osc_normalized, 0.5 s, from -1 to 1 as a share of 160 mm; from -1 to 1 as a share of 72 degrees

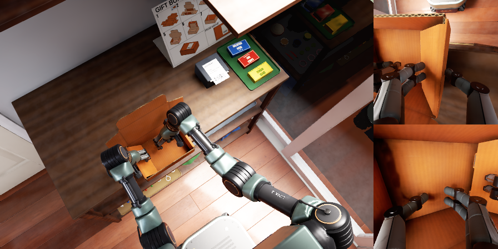R 624 -32 886, 1 34 -94, 0 94 34, 30, tips 0 -23 144, 12 24 146, -12 24 146. L 605 102 908, 1 -25 -97, -1 97 -25, 36, tips 0 26 144, 12 -29 146, -12 -27 146. Base. Camera 278 94 2089, 28 -20 -94, -56 -83 1

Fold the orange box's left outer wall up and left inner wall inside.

[0.000, -0.002, 0.000, 0.000, 0.000, 0.000, 0.25, 0.000, 0.000, 0.000, 0.000, 0.000, 0.000, 0.000, 0.000, 0.000, -0.001, 0.003, -0.124, 0.120, 0.031, -0.003, 0.76, 0.000, -0.034, -0.007, 0.000, 0.030, -0.006, 0.000, 0.027, -0.006, 0.000, 0.000, 0.000]
